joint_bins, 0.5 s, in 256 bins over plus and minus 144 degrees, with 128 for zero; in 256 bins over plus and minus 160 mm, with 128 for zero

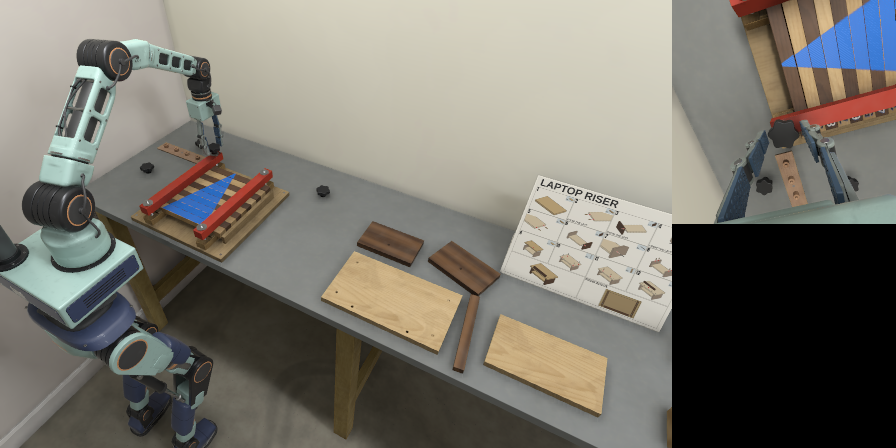R joints -14 46 -6 74 4 60 98, 622 105 129, 0 -1 -100, -100 1 0, 57. Torso joints 403. Base. Camera -329 -909 991, 64 34 -68, 49 -87 2

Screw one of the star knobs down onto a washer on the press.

137 128 142 128 117 128 79 106 127 128 128 128
